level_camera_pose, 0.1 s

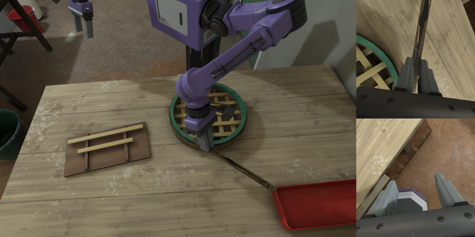R -443 514 777, -22 94 -26, -78 0 63, 70. L 56 583 255, 19 88 -43, -62 -23 -75, 15. Camera 702, -5 85 52, 100 6 0
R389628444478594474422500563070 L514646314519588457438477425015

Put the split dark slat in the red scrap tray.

R389628444478594474423500563070 L530645302525586455454470417000
